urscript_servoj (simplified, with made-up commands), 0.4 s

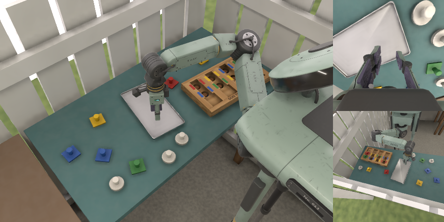R joints 41 111 -74 119 -64 93 22, 582 157 86, 0 -1 -100, -87 50 0, 36. Torso joints 568. Base. Camera -24 569 996, 50 -38 -78, -61 -80 0
servoj([0.7113, 1.9337, -1.2924, 2.0797, -1.1218, 1.6292, 0.3862])
rq_move(178)
set_torso([0.568])
set_base([0.000, 0.000, 0.0000])

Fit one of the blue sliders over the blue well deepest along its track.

servoj([0.3914, 1.9302, -1.3814, 1.9133, -1.1759, 1.6152, 0.6157])
